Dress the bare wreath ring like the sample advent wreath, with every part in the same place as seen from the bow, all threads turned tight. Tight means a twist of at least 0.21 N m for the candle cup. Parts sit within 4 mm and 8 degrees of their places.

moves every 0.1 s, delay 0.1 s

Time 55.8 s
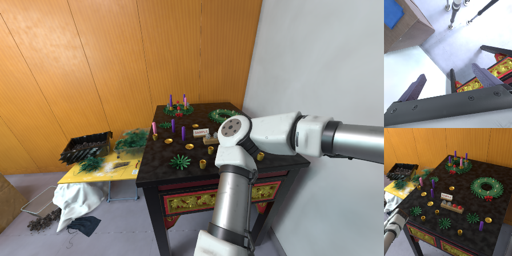C528 R577575253499600499406499533110e527546321 E519528

hold
R501502508500496500500
R504506520500491500500
R506510531500485500500
R508512538500482500500
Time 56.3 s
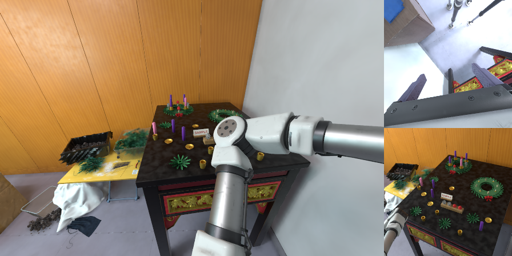C528 R578576258499600499403499525110e524547322 E519528

R508512540500481500500
R508513541500480499500
R508513542501481499500
R509513543501482500500
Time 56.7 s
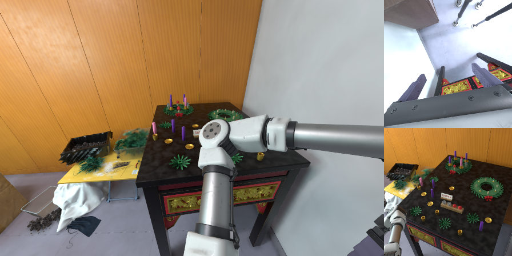C528 R582582274500600499400500497110e515551326 E519528

R509515543500482500500
R509517543500481500500
R507518536501483500500
R505517525501486500500
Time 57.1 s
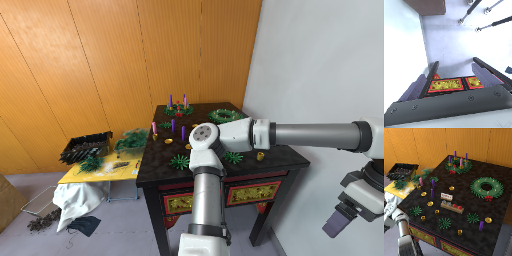C528 R586589293499600499405499469110e507556329 E519528

R502512513501491499500
R501506505
R500501501500499500500
hold
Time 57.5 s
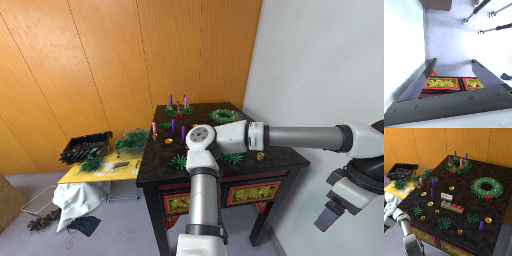C528 R586593297500600500408500461110e505557329 E519528

hold
B502499501
B507496505
B515492510
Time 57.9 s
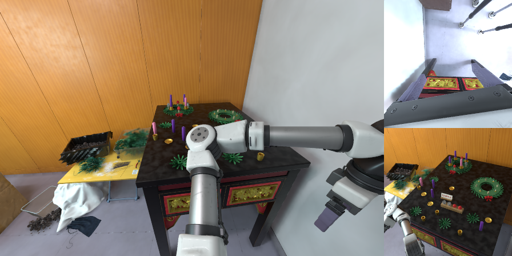C528 R586592297500600500408500461110e506557329 E519528

B524488515
R501501501500500500500 B532484519
B539480523
R501501500 B545477527
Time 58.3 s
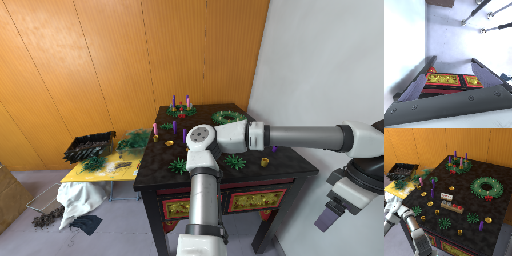C528 R586592297500600500408500461110e505557327 E519528

B550475531
B555473534
B559471537
B563469539
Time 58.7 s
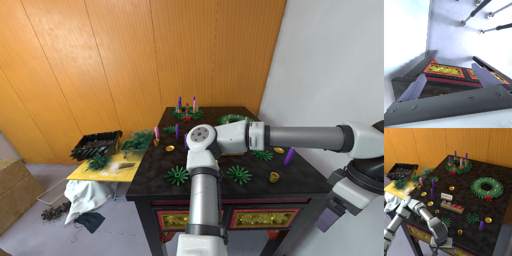C528 R586593297500600500408500461110e505557327 E519528

B565468540
B566468540
B567468541
B566468540
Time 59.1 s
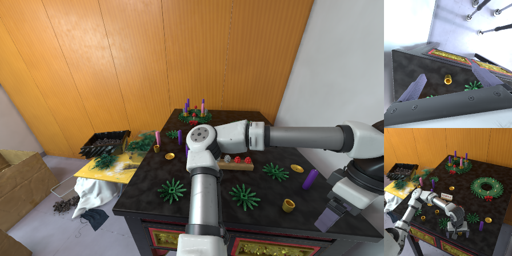C528 R586593297500600500408500461110e505557329 E519528

B564468539
B561470538
B558472536
B553474533
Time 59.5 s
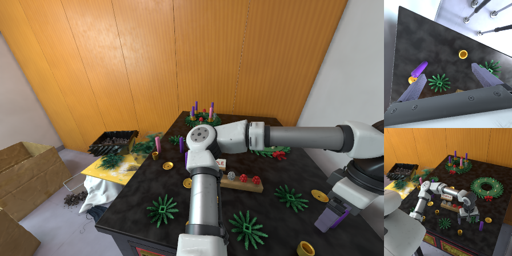C528 R586593297500600500408500461110e505557327 E519528

B547476529
B541479525
B534483521
B527486517
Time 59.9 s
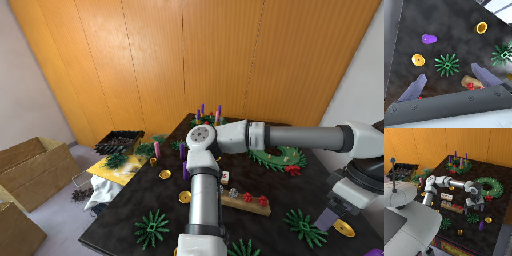C528 R586593297500600500408500461110e505557327 E519528

B520490513
B512494507
hold
hold
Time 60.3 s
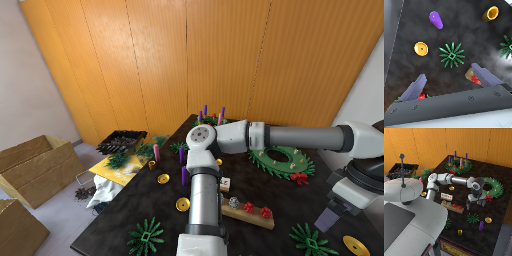C528 R586593297500600500408500461110e505557329 E519528

hold
hold
hold
R496510496
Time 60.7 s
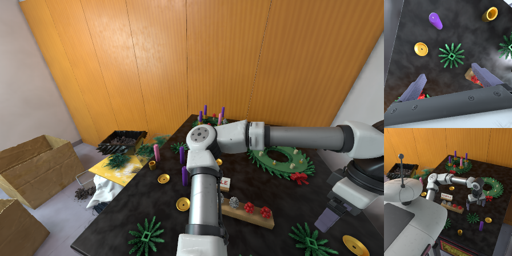C528 R586593297500600500408500461110e505557329 E519528

R492522492
R491535491
R493540493500499500500
R496537496
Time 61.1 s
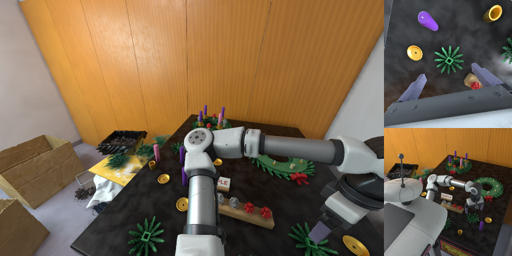C528 R583605294500600500408500461110e503562331 E519528

R498528498
R500515500
R500506500
hold
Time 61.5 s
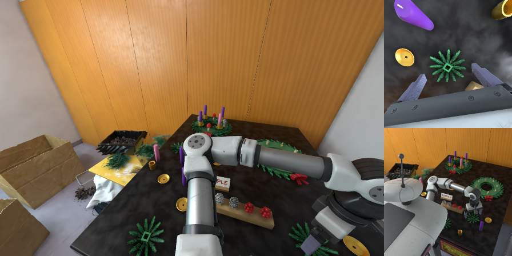C528 R583613293500600500408500460110e502566332 E519528

hold
R500505502500501500500
R500510504500502500500
R500516503500502500500
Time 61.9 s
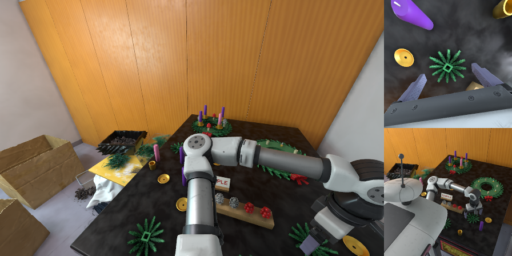C528 R583615294500600500408500461110e502567332 E519528

R500518501
R500519500
R500517500
R500510500
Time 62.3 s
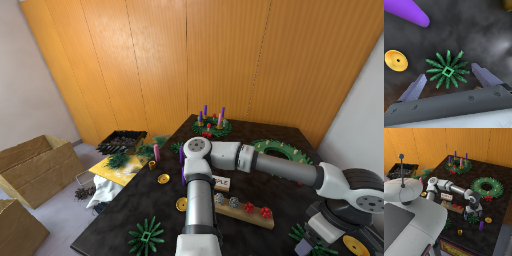C528 R583622294500600500407500462110e502570333 E519528

hold
hold
R500500500500500500497
hold
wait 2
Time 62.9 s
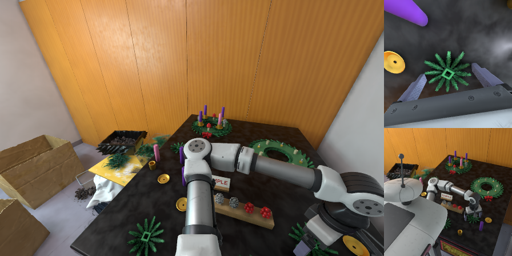C528 R583623294500600500407500462107e502571333 E519528

R500500500500500500497
hold
R500500500500500500497
hold
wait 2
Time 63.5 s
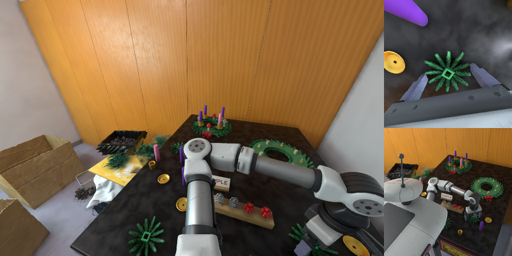C528 R583623294500600500407500462102e502571333 E519528

R500500500500500500497
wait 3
R500500500500500500497
hold
hold
R500488502
R501475506500498500497
R504470519500490500500
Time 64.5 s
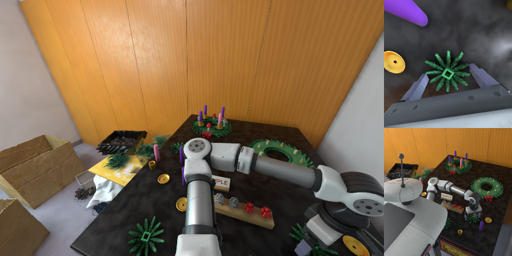C528 R583620294500600500407500462100e501569332 E519528

R506473534500482500500
R508481546500478500500
R509488550500478500497
R510493552500477500500
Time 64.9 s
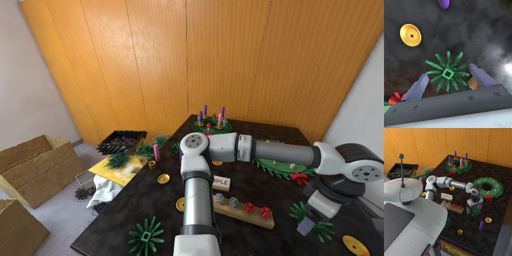C528 R586610309500600500420500440098e499564331 E519528

R510495553500476500500
R510495553501475500500
R510496553501475500500
R511495552501476499497
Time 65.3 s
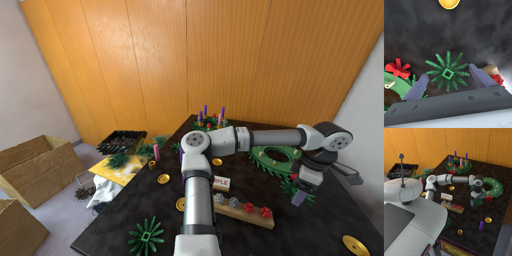C528 R590608331499600500445499417097e502562331 E519528

R510496552501476499500
R510495553501477500500
R510496553500477500500
R511497552500478500500
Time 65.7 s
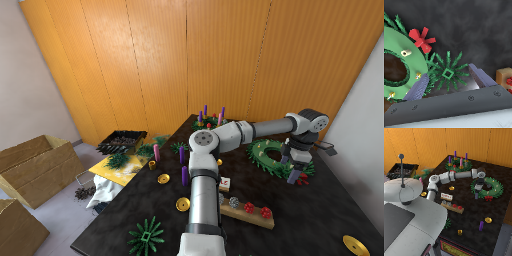C528 R593607350499600500472499404096e507562331 E519528

R510500549501480499497
R508505538501482499500
R506509526501485500500
R503508514501491500500
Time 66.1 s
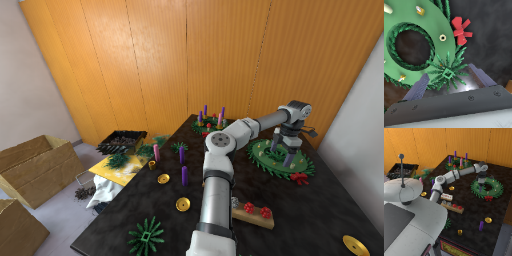C528 R597607369500600499501499400095e518563329 E519528

R502503505
R500500500501500500497
hold
R500501499
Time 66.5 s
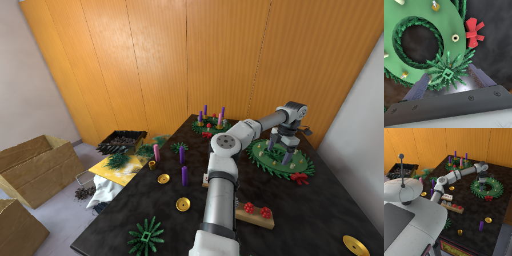C528 R598608373500600500509500400094e521564329 E519528

R500505498
R500509497499501500500
R500512498499501500497
R500512499
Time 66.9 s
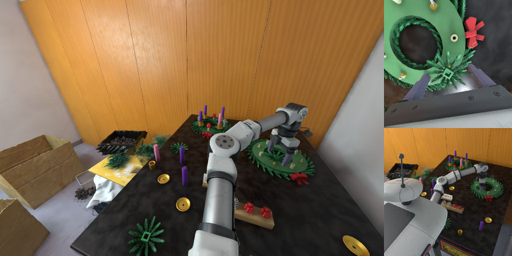C528 R598610372499600500508500400093e520565330 E519528

R500511500
R500510500
R500510500
R500510500
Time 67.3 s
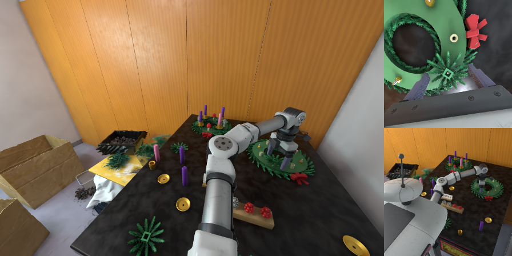C528 R598615372499600499508499400092e519567330 E519528

R500507500500500500497
hold
hold
hold
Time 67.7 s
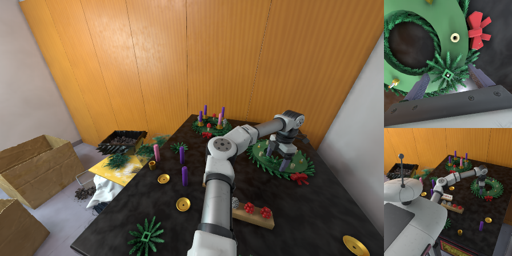C528 R598618372499600500508500400092e519568331 E519528

hold
hold
R500501499500500500519
hold
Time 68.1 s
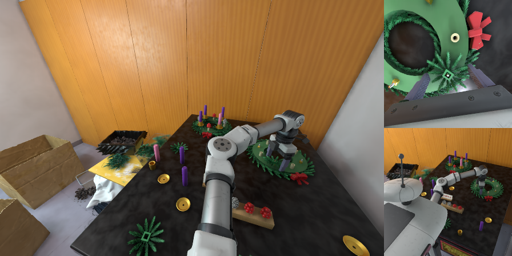C528 R598618372499600500508500400091e519568331 E519528

hold
hold
hold
hold
